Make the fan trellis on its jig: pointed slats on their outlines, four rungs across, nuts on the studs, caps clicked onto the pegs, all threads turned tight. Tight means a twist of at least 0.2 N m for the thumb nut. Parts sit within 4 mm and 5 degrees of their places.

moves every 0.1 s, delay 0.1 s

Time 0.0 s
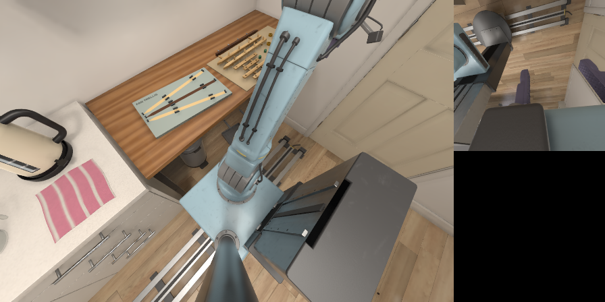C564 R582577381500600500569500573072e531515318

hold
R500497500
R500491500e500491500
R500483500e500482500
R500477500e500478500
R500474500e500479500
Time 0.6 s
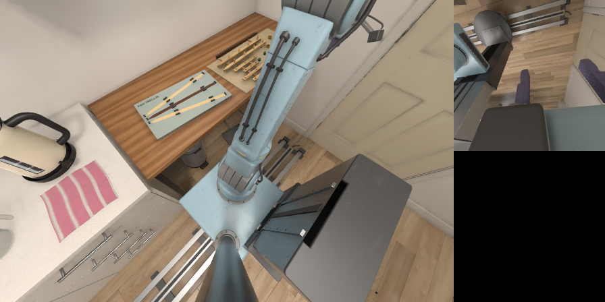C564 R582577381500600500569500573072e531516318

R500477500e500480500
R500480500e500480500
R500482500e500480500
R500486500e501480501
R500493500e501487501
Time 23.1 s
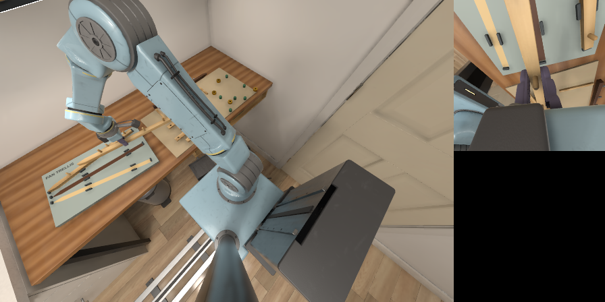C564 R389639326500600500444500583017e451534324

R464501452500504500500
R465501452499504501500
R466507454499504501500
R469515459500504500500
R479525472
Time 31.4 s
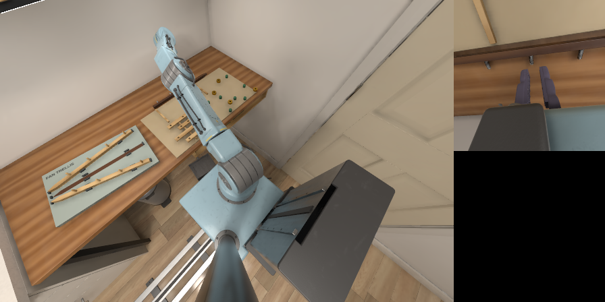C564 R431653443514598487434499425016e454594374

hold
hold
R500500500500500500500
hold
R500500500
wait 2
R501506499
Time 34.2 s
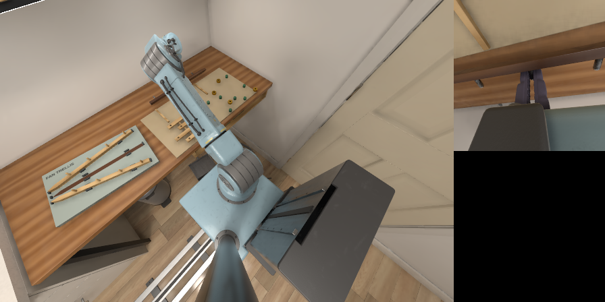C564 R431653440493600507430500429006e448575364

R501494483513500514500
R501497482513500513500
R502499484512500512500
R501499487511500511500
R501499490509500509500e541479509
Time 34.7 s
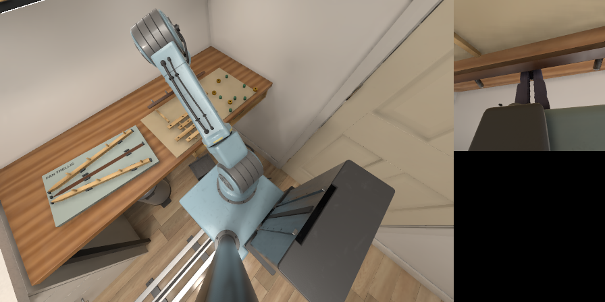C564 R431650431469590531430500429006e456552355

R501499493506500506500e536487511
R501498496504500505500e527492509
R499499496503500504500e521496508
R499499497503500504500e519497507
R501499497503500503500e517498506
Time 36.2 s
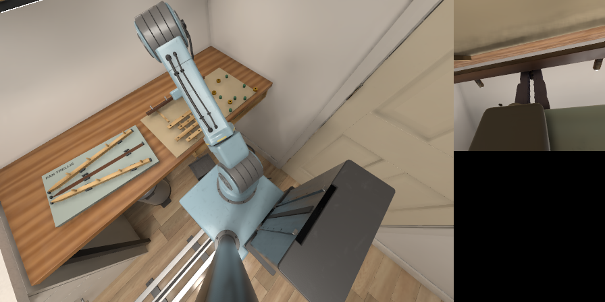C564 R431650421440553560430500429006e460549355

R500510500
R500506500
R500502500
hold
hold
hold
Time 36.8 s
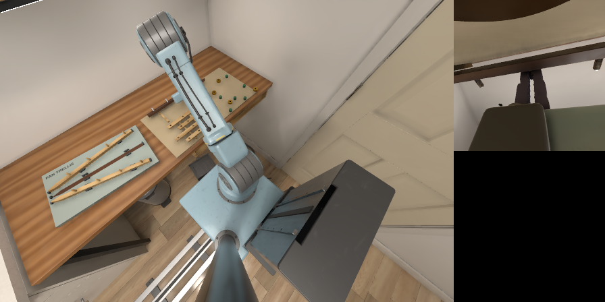C564 R431654421438549561430500429006e458554358

R499500500500500500510
hold
R500501500
hold
hold
R501498501
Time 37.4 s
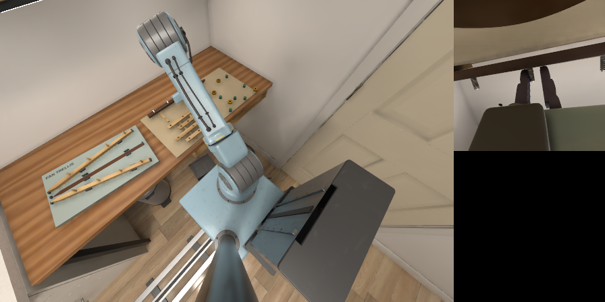C564 R431654421438549561430500429017e458554358

R502496501499500499500
R501493501494500494500
R500491500490500490500
R499491499489500489500
R500491500488500489500
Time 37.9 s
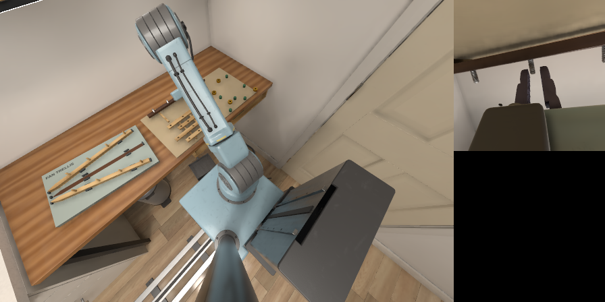C564 R431651422442558557430500429017e460549355

R500491500488500489500
R501492500491499489508e524486502
R500496501496497491500
R499500501500494492500
R499502499501490491500
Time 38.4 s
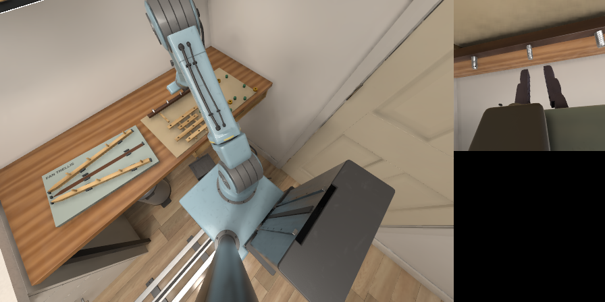C564 R431647422455577545431502428025e470541354

R499502499500489490500
R500502500501489490500e526501514
R500501501502490491500e508502505
R500500500501491492500e482501492
R498501498500491493500
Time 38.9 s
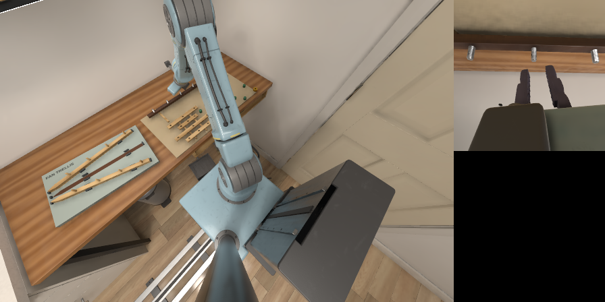C564 R431648422461583539448515416025e477542358

R499501499500491493500
R501501500500492493500
R499501499500489491500
R500501499500483488500
R500501500499477485500
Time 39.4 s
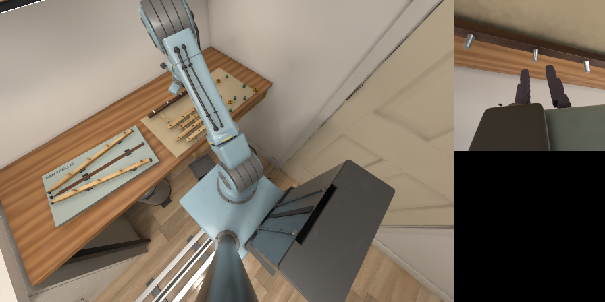C564 R431648422467588533467522408025e465543353

R500502500499475484500
R500502499498475484500
R501501499497474485500
R500501499496474486500
R500501499495474488500
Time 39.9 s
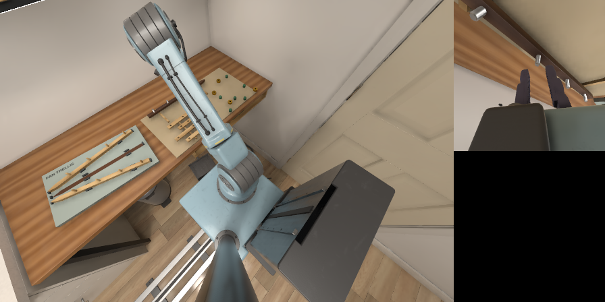C564 R431649421482597518518521404025e456548351

R500501499495473489500
R501501499494474490500
R500501499494478491500
R500501500495484494500
R500501500497491497500
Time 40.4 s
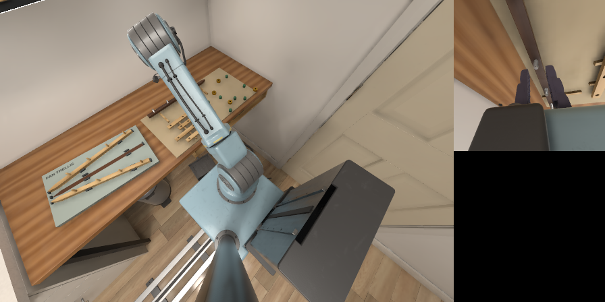C564 R431649421497600503564504423025e454554354

hold
R499500499500499500500
hold
hold
hold
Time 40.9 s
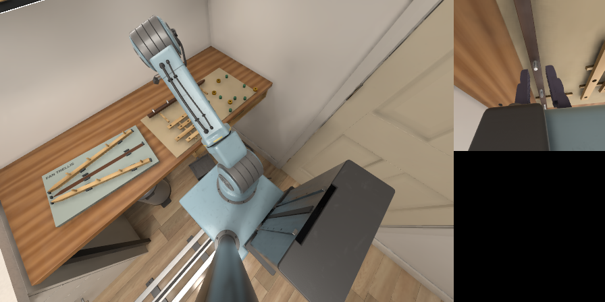C564 R431650421500600500570500429025e454555355

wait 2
R500510500
R499521500500499499500
R500524500
R500520499500500500500
R502511499
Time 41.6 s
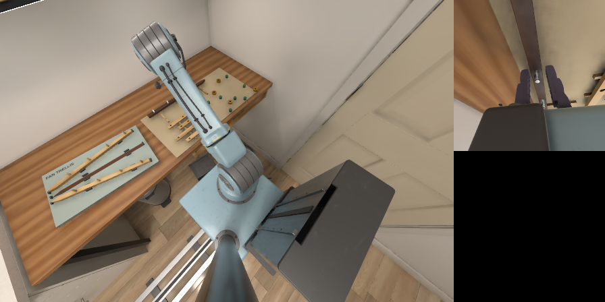C564 R431658421501600500571499430025e452559357

R501504499
hold
hold
R500500500500500500475
hold
hold
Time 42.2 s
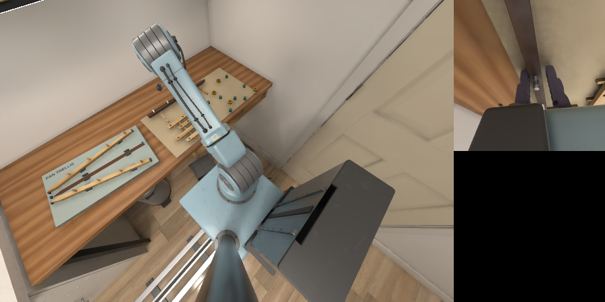C564 R431660420500600500571500429025e452560358

hold
hold
hold
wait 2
R500495500
R500489500
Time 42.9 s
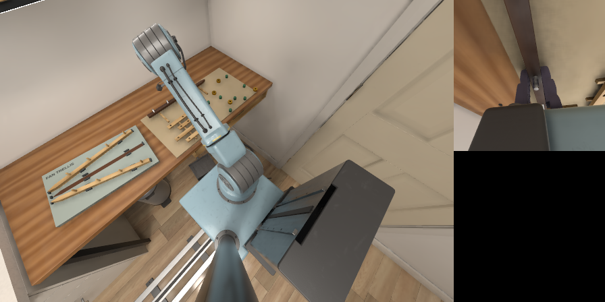C564 R431660420500600500571500429017e452560358

R500477500
R500467499500499500500
R498461496500496500500
R495464492500491500500
R488472483500484500500
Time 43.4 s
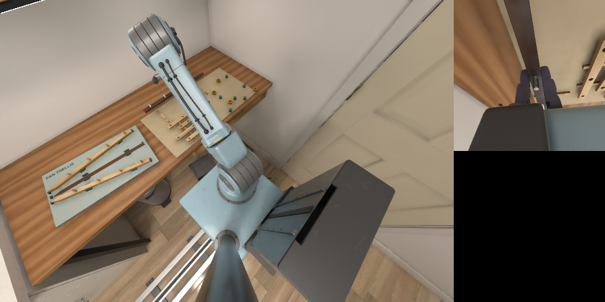C564 R431646419500600500573500431017e454553354

R483483474500479500500
R479493469500477500500
R478498467499476500500
R478500466499476500500
R477500466500476500500
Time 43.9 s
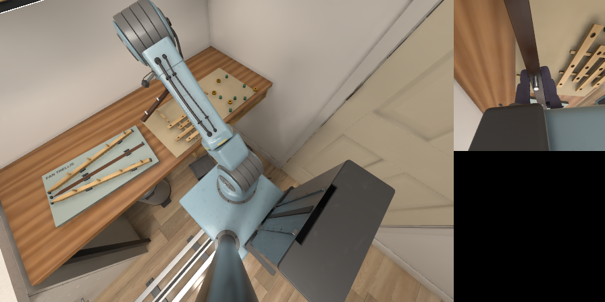C564 R422638406500600500593500464017e455544344

R477500467500476500500
R478500466500476500500
R478500466500476500500
R478500466500476500500
R478501467499476500500
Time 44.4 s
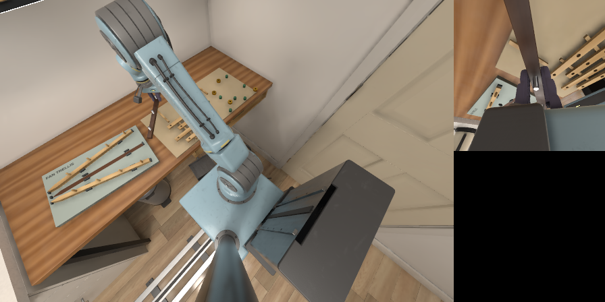C564 R409638387500600501599500510017e453539336

R478500467499476500500
R478500466500475500500
R478500466500476500500
R477500466500476500500
R478500467500476500500
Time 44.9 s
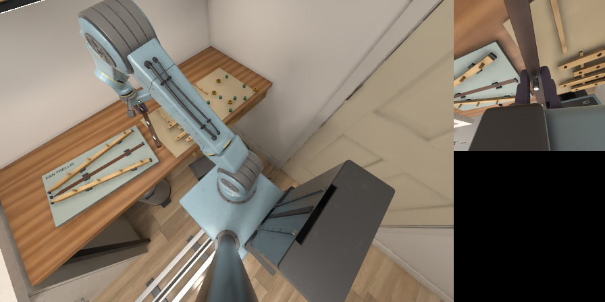C564 R397638368500600500584500555017e450538330

R478500467500476500500
R478501467500476500500
R477501466500475500500
R478500467500476500500
R478500467500477500500
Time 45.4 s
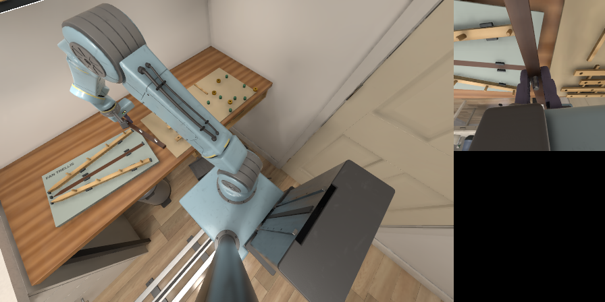C564 R385639349500600500549500587017e445539324

R478500467500477500500
R478501467500476500500
R478500466500475500500
R478500466500476500500
R478500467500476500500
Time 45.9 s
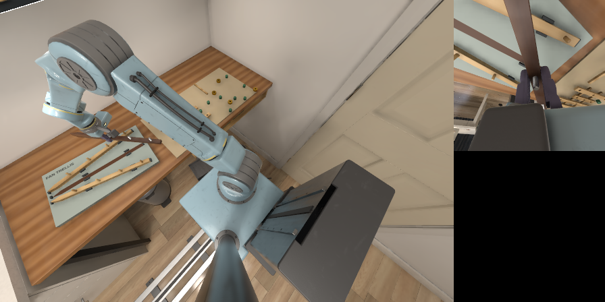C564 R373639331500600500505500600017e440542319

R478500467500476500500
R478501466500475500500
R478502467500476500500
R479503469500477500500
R483510474500480500500
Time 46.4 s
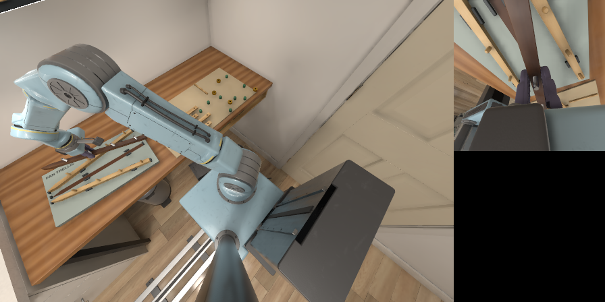C564 R360639312500600500459500591017e432548313

R487517480500484500500
R492522489500491501500
R497524496500497501500
R500524499500499500500
R500521500
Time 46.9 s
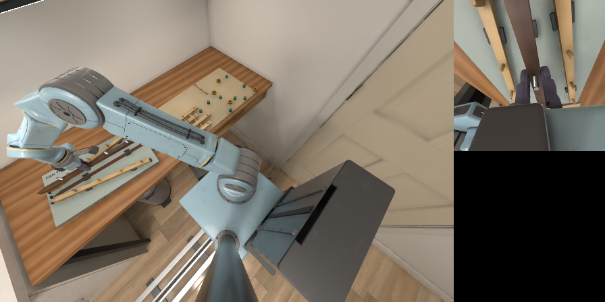C564 R354649303499600500437499578017e425557310

R500512500
hold
hold
hold
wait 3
R500502499494500496500
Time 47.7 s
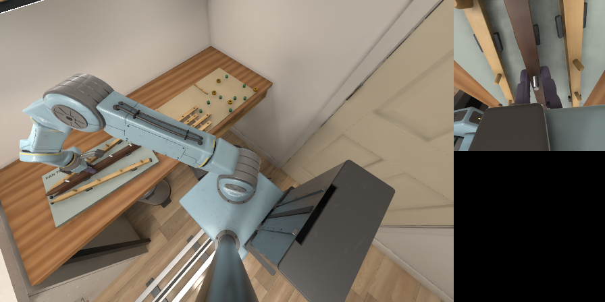C564 R354655303499600500437499578017e423560310

R501504498489500492500
R500506500490500492500
R500505499493500495500
R500504500
R500504501
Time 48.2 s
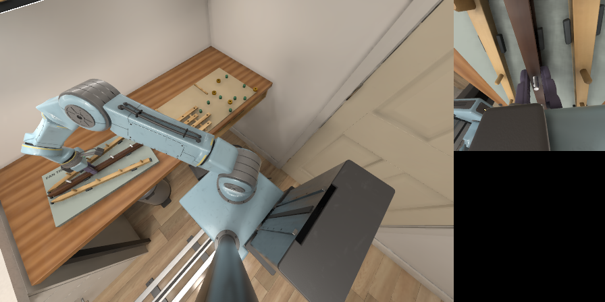C564 R354657302510599486438517577017e421567316

R500502502
R501501504
R501501504502500502500
R501502502505500503500
R501504502507500505500
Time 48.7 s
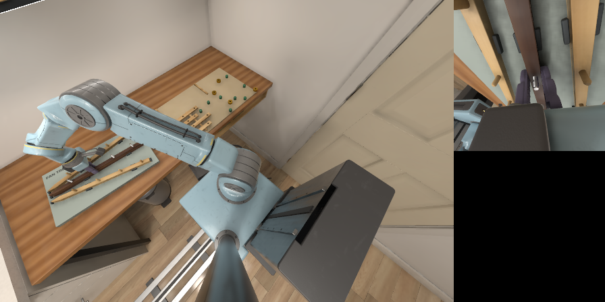C564 R354658303508599488438514577017e421567316

R501505501509500506500
R501504501507500505500
R501503500504500503500
R501502501503500502500
hold
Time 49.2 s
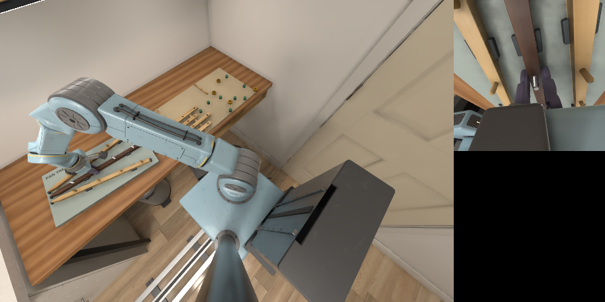C564 R354660303500600499437500578017e422563311

hold
R501501500500500499510
R501501500500500499509
hold
hold
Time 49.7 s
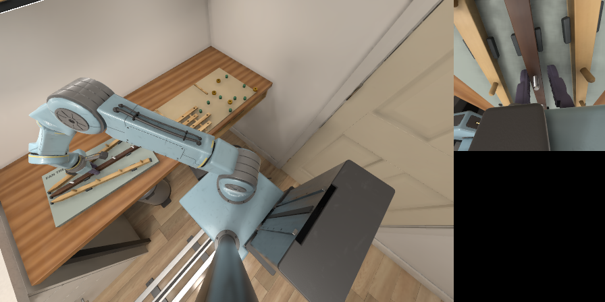C564 R355660303500600500437500578026e422562311

hold
R501499499
R502497498
R501490498
R500483499
R500479500
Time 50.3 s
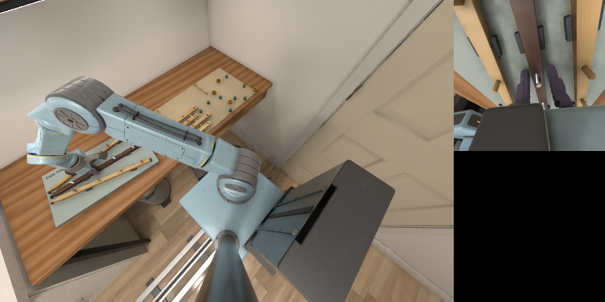C564 R355658302500600500437500578026e422561310

R502479502
R512478509
R525478518500499500500
R539486528
R548496534500498500500
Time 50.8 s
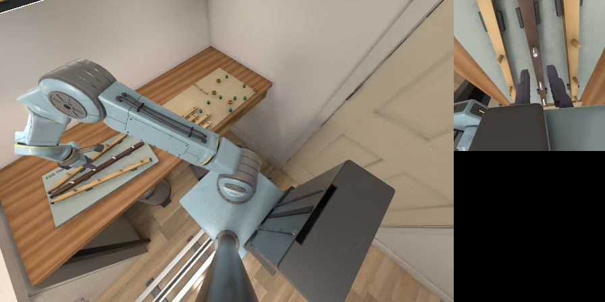C564 R360646306500600500437500577026e429551312

R552501537
R551501537500498499500
R551501537500498499500
R552501537500498500500
R552501537
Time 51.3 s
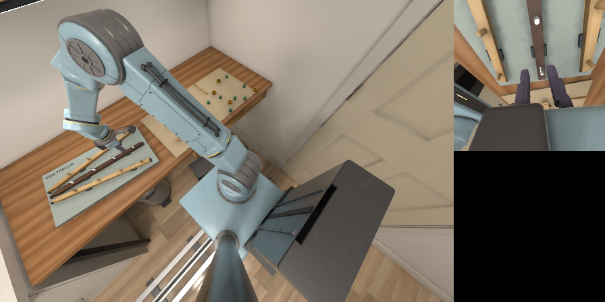C564 R388646326500600500434500575026e447538324

R551501536500498500500
R552501537
R552500537500498500500
R552501537
R552501537500498499500
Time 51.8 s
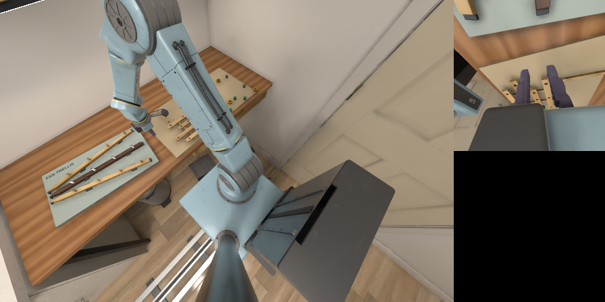C564 R416646347499600500431499573026e465530334

R550501536
R549502535500499500500
R544504531500498500500
R534508524
R521513515500498500500
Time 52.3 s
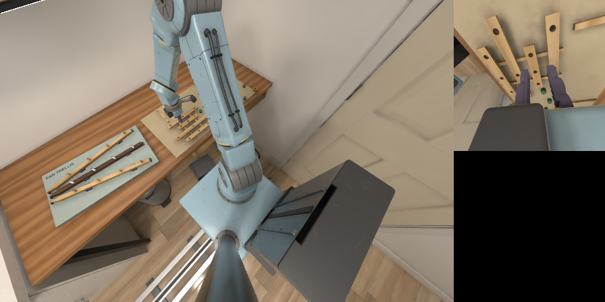C564 R443647366499600500429500571026e483528343

R510515507
R504510503
hold
hold
hold
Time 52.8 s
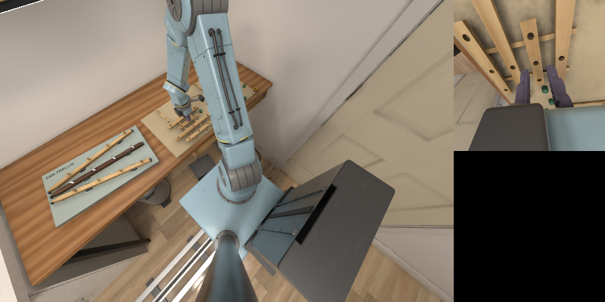C564 R450652371499600500428500569026e485531348

hold
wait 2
R499509500
R499517500
R499517500
R500512500
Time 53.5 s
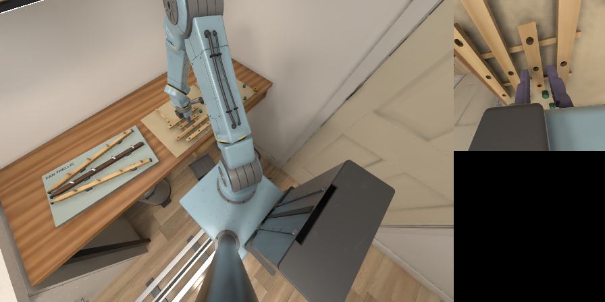C564 R449657370499600500428500569026e482533350

R500506501
R499502501
hold
R499500500
R499500500500500500474
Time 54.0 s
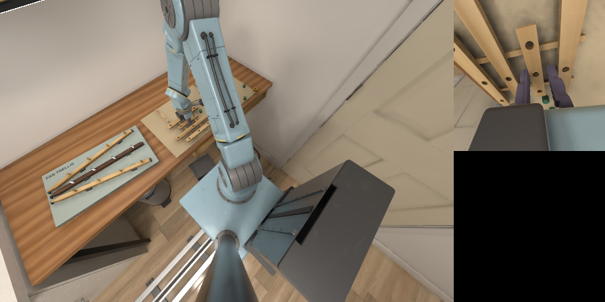C564 R449659371499600500428500569026e480535352

R500500500
hold
hold
hold
hold
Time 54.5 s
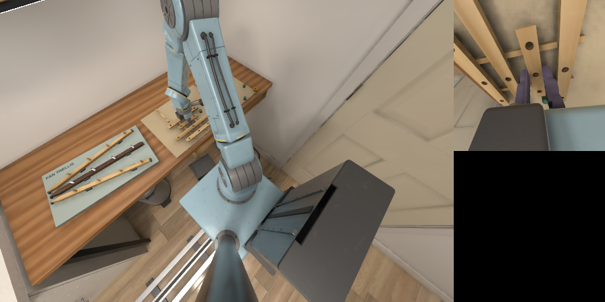C564 R449659371499600500428500569019e480535352

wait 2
R500494500
R500486500
R500475500500501500500
R498467498500503500500
R486463490500508500500
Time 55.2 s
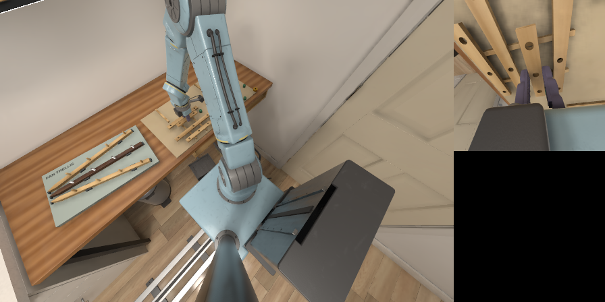C564 R449651371499600500429499570019e484531349

R472466480500513500500
R458479471500517499500
R452494467499520500500
R448501465499521500500
R450501465500521500500
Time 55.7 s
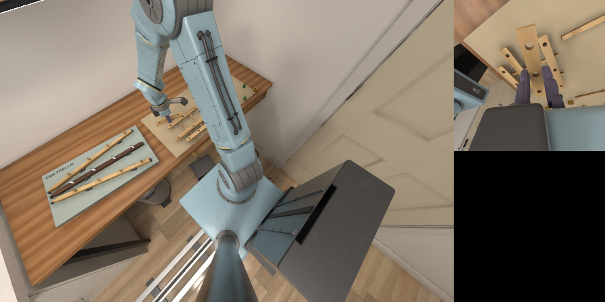C564 R430640357500600500453500588019e478525335

R450501464500521500500
R450501465500521500500
R449501464500522500500
R449500465500521501500
R449500465500521501500
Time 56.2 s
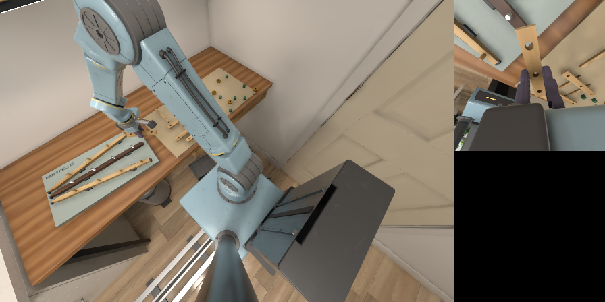C564 R402640337500600500492500600019e458529325

R449501465500521500500
R450501465500521500500
R449501464500522500500
R449501464500521500500
R449501464500521501500
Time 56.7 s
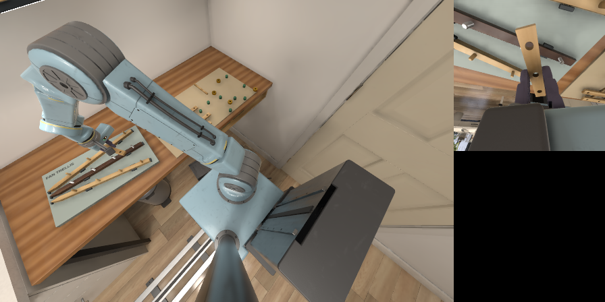C564 R374641317500600500532500595019e440539311

R449501465500521501500
R451501465500521500500
R452501466500520500500
R454501468500519501500
R460503473500516501500
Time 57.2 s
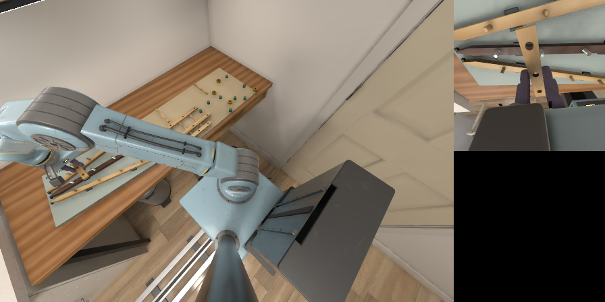C564 R347641298500600501566499575019e423556296

R466507477500513501500
R477511484500507501500
R488514493500503501500
R496510498
R499504499
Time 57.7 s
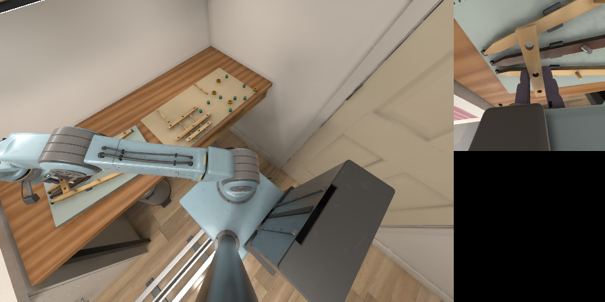C564 R334647289499600501578500563019e413575289

hold
hold
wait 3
R500501500
R500503501500500499500
R500505501
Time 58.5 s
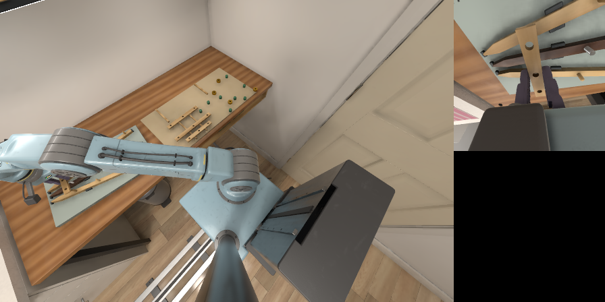C564 R334647289499600501578500563019e413576289

R500506501
R500506501
R500506501
R500506500
R500505500
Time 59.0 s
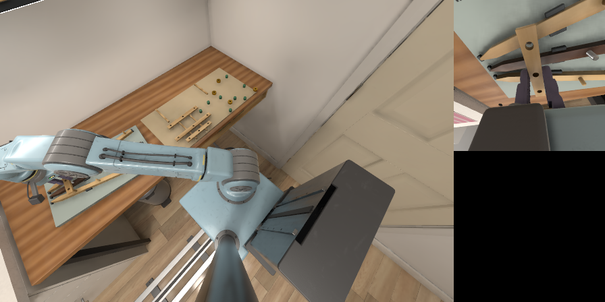C564 R333650289500600501578500563019e413578289

R500505500
R500506500
R500506500
R500505500
R500505500
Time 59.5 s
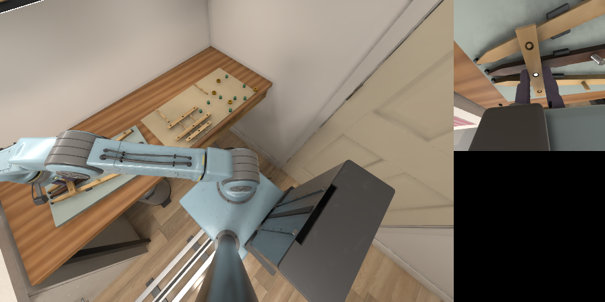C564 R333653289500600501578500563019e412580289

R500506500
R500506500
R500506500
R500504500
hold
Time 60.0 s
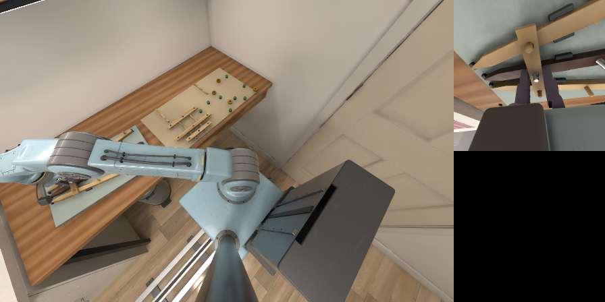C564 R333656289500600501578500563019e411581289

hold
R500501500500500500510
R500501500500500500508
hold
hold
R499500500
